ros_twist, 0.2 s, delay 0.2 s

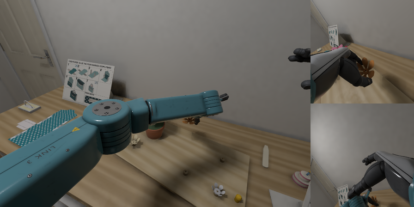R 502 -211 457, 26 97 -3, 94 -24 23, 96, tips 15 -12 123, 21 106 124, 4 106 125. L 675 -21 157, 33 -20 -92, -60 -80 -4, 34, tips 15 -13 124, 15 -80 125, 6 -44 73. Base. Camera 168 20 550, 82 19 -54, 22 -97 0

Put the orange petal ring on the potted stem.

right_twist: {linear: {x: 0.000, y: 0.000, z: 0.000}, angular: {x: 0.00, y: 0.00, z: 0.00}}
right_gripper: {position: 0.096}
right_thumb: {thumb_x: 0.000, thumb_y: 0.000, thumb_z: 0.000}
right_index: {index_x: 0.000, index_y: 0.000, index_z: 0.000}
right_middle: {middle_x: 0.000, middle_y: 0.000, middle_z: 0.000}
left_twist: {linear: {x: 0.002, y: 0.074, z: 0.128}, angular: {x: 0.21, y: 0.13, z: -0.61}}
left_gripper: {position: 0.031}
left_thumb: {thumb_x: 0.000, thumb_y: 0.000, thumb_z: 0.000}
left_index: {index_x: 0.000, index_y: 0.000, index_z: 0.000}
left_middle: {middle_x: 0.000, middle_y: 0.000, middle_z: 0.000}
cmd_vel: {linear: {x: 0.000, y: 0.000}, angular: {z: 0.00}}
